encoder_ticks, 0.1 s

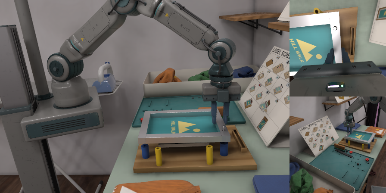R joints 34 50 -9 77 8 56 66, 533 -385 907, -3 2 -100, 94 -35 -4, 24. Torso joints 543. Base. Camera 148 -1045 1256, 20 93 -32, 96 -25 -10
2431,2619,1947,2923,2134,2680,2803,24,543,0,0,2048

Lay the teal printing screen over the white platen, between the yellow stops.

2430,2624,1946,2919,2132,2686,2804,0,543,0,0,2048
